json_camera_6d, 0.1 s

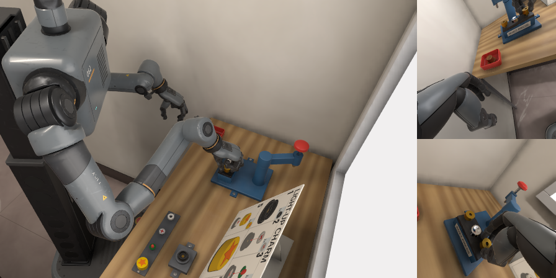R 63 94 1120, -6 70 71, 99 -2 10, 16, tips 12 31 122, 25 62 124, 6 64 125, -13 40 60. L -146 -89 1325, -17 70 69, -98 -7 -17, 40, tips 17 -18 123, 26 -75 124, 6 -75 125, -13 -40 67. Base. Camera 932, 6 -70 -71
{"right": {"position": [0.063, 0.094, 1.120], "rotation": [-0.085, -0.716, 0.693, 0.995, -0.021, 0.101], "gripper": 0.016, "thumb": [0.012, 0.031, 0.122], "index": [0.025, 0.062, 0.124], "middle": [0.006, 0.064, 0.125], "ring": [-0.013, 0.040, 0.060]}, "left": {"position": [-0.146, -0.089, 1.325], "rotation": [0.071, 0.709, -0.701, -0.983, -0.069, -0.168], "gripper": 0.040, "thumb": [0.017, -0.018, 0.123], "index": [0.026, -0.075, 0.124], "middle": [0.006, -0.075, 0.125], "ring": [-0.013, -0.040, 0.067]}, "base": [0.000, 0.000, 0.000]}

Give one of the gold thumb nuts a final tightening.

{"right": {"position": [0.063, 0.094, 1.117], "rotation": [-0.082, -0.712, 0.698, 0.995, -0.020, 0.097], "gripper": 0.002, "thumb": [0.013, 0.035, 0.121], "index": [0.025, 0.061, 0.123], "middle": [0.006, 0.062, 0.124], "ring": [-0.013, 0.040, 0.060]}, "left": {"position": [-0.147, -0.089, 1.325], "rotation": [0.071, 0.710, -0.701, -0.983, -0.069, -0.168], "gripper": 0.041, "thumb": [0.017, -0.018, 0.123], "index": [0.026, -0.075, 0.124], "middle": [0.006, -0.075, 0.125], "ring": [-0.013, -0.040, 0.066]}, "base": [0.000, 0.000, -0.001]}
